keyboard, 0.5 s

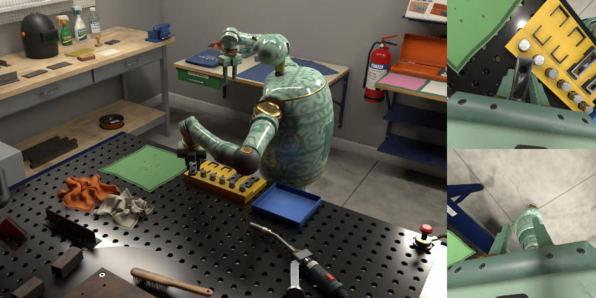R 39 775 2226, 0 100 1, 82 0 57, 42. L -110 924 1597, 1 95 31, 100 1 -6, 29. Base. Camera 1026, 0 47 88, 100 -1 0

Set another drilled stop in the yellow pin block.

L> d37 f2 w79 e18 x14
